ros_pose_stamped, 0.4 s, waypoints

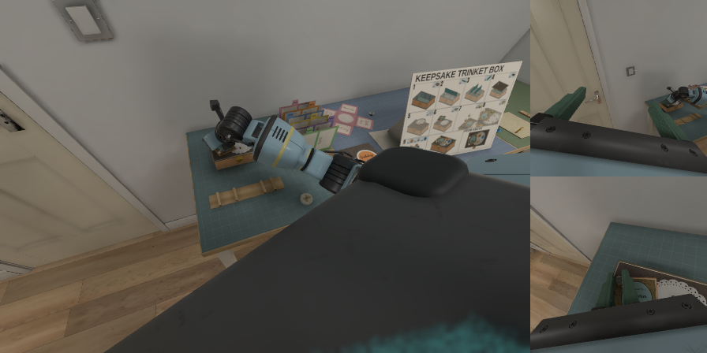R 683 -175 70, 68 16 -72, 23 -97 0, 13. L 337 433 551, 87 -48 -7, -47 -79 -39, 110. Base. Head -34 53. Camera 160 -42 533, 50 -34 -80, -56 -83 0
right_pose: {position: {x: 0.6828, y: -0.1754, z: 0.0703}, orientation: {x: -0.920, y: -0.109, z: -0.373, w: 0.045}}
right_gripper: {position: 0.0128}
left_pose: {position: {x: 0.3371, y: 0.4329, z: 0.5506}, orientation: {x: 0.656, y: -0.320, z: 0.683, w: 0.036}}
left_gripper: {position: 0.1100}
base: {forward: 0.0000, left: 0.0000, turn_left: 0.000}
head: {pan: -0.599, tilt: 0.920}

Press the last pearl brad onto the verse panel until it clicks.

right_pose: {position: {x: 0.6823, y: -0.1762, z: 0.0728}, orientation: {x: -0.924, y: -0.111, z: -0.363, w: 0.040}}
right_gripper: {position: 0.0000}
left_pose: {position: {x: 0.3373, y: 0.4326, z: 0.5509}, orientation: {x: 0.658, y: -0.320, z: 0.681, w: 0.036}}
base: {forward: -0.0002, left: 0.0003, turn_left: 0.000}
head: {pan: -0.598, tilt: 0.920}
